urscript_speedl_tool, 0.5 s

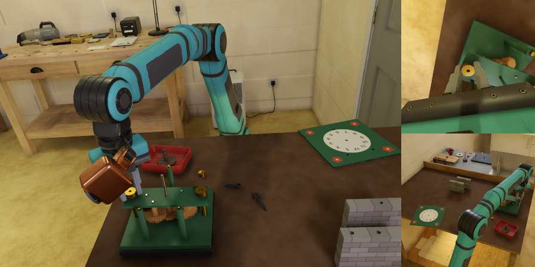R -201 448 532, 0 100 0, 86 0 51, 25. Base. Camera 1453, -5 51 86, 99 10 0

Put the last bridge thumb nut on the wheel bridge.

speedl(in_tool([0.000, 0.001, 0.000, 0.00, 0.00, 2.01]), a=5)
rq_move(254)
set_base([0.000, 0.000, 0.000])
